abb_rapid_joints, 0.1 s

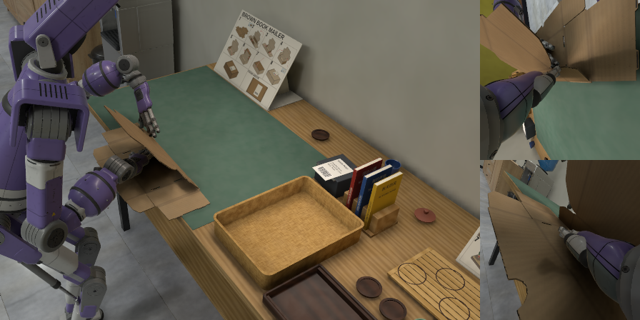R joints 10 14 -35 124 18 -49 -21, 307 63 761, 19 25 -95, 55 77 31, 30, tips 55 104 75, 26 144 97, 4 153 103, -17 145 97. L joints 23 35 11 125 69 -89 -111, 427 244 877, 70 -3 -71, 36 88 31, 28, tips 55 -105 73, 26 -141 100, 4 -154 102, -17 -145 98. Torso joints 421. Base. Camera 144 -1343 1894, 28 74 -60, 94 -33 4
T_ROB_R: MoveAbsJ [9.7,14.0,-35.5,123.9,18.3,-49.4,-21.3], vmax, fine, tool0;
T_ROB_R: g_MoveTo 29.8;
T_ROB_R: Set_thumb [55.2,103.6,74.7];
T_ROB_R: Set_index [26.4,143.7,96.9];
T_ROB_R: Set_middle [4.2,153.2,102.6];
T_ROB_R: Set_ring [-17.4,144.8,97.2];
T_ROB_L: MoveAbsJ [23.4,35.5,10.8,124.7,69.5,-88.7,-111.1], vmax, fine, tool0;
T_ROB_L: g_MoveTo 27.8;
T_ROB_L: Set_thumb [55.2,-104.7,72.9];
T_ROB_L: Set_index [26.0,-141.5,99.6];
T_ROB_L: Set_middle [4.5,-153.5,102.1];
T_ROB_L: Set_ring [-17.1,-145.0,97.7];
Set_torso [421.0];
Set_base [0.0,0.0,0.0];

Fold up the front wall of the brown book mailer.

T_ROB_R: MoveAbsJ [10.1,13.2,-35.3,123.5,17.4,-51.5,-20.7], vmax, fine, tool0;
T_ROB_R: g_MoveTo 26.0;
T_ROB_R: Set_index [25.8,143.3,96.5];
T_ROB_R: Set_middle [0.2,146.1,108.6];
T_ROB_R: Set_ring [-17.6,144.6,97.7];
T_ROB_L: MoveAbsJ [23.4,35.5,10.8,124.7,69.3,-88.6,-111.3], vmax, fine, tool0;
T_ROB_L: g_MoveTo 28.5;
T_ROB_L: Set_thumb [56.2,-103.7,73.9];
T_ROB_L: Set_index [27.0,-142.5,97.6];
T_ROB_L: Set_middle [4.4,-153.6,102.0];
T_ROB_L: Set_ring [-17.1,-144.9,97.7];
